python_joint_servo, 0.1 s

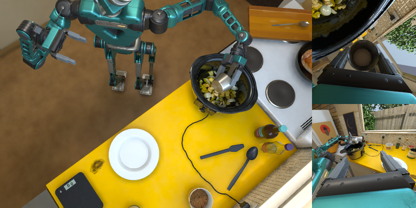R joints 62 31 -5 130 -79 77 8, 319 -70 421, 20 97 -15, 98 -20 5, 94. L joints 98 130 -83 102 -39 56 75, 297 575 259, 91 -25 -34, 42 56 71, 84. Torso joints 195. Camera 691 283 1258, -23 -1 -97, -14 99 2
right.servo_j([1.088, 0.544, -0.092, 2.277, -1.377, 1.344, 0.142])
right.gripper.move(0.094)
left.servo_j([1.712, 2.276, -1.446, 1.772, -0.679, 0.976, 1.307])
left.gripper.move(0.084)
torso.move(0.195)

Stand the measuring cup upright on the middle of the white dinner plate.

left.servo_j([1.787, 2.229, -1.477, 1.743, -0.679, 1.039, 1.102])
left.gripper.move(0.074)
